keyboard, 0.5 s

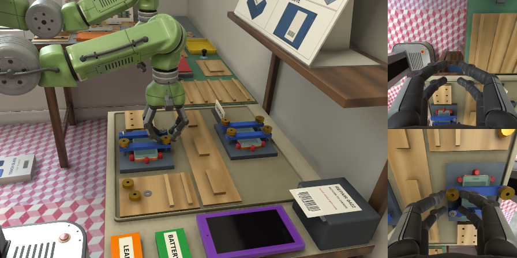R -52 448 709, 0 100 0, -98 0 -21, 24, tips 18 -19 147, 18 20 146, -18 19 147, -18 -19 146. L -130 391 1037, 0 100 0, 99 0 17, 21, tips 19 19 147, 18 -18 146, -18 -18 146, -18 18 146. Base. Camera 512, 3 52 85, 100 -5 0

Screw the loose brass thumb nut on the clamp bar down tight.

R> thumb 0 -2 0 index 0 1 0 middle 0 -7 0 ring 0 8 0
